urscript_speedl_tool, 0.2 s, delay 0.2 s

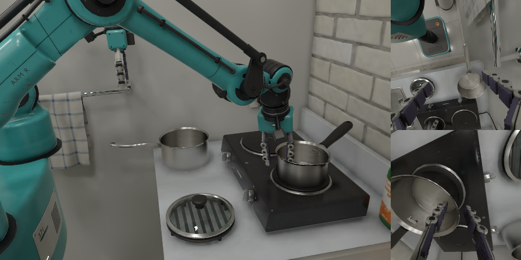R 204 425 763, 14 97 22, -93 6 35, 42. L -228 235 927, 0 100 0, -17 0 99, 116. Camera 550, -2 39 92, 100 6 0

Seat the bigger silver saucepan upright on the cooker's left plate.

speedl(in_tool([0.001, 0.002, -0.037, 0.00, 0.00, 0.00]), a=5) # right
rq_move(163) # right
speedl(in_tool([-0.031, -0.003, 0.024, 0.01, 0.01, 0.00]), a=5) # left
rq_move(88) # left
